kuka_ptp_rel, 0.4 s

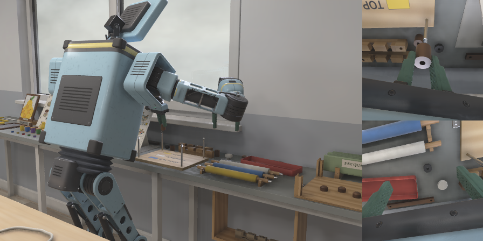R joints 74 58 -47 106 75 -105 39, 467 -359 962, 0 0 -100, 0 100 0, 110. L joints 104 25 -93 100 -110 77 -120, 518 63 926, 25 -8 -96, 29 96 0, 25. Torso joints 458. Base. Camera -1097 -1169 1274, 81 56 -16, 57 -82 1

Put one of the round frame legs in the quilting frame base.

L: PTP_REL {A1 -0.58, A2 0.47, A3 -0.42, A4 0.97, A5 -0.83, A6 -0.32, A7 0.72}
L: GRIP(0.0)
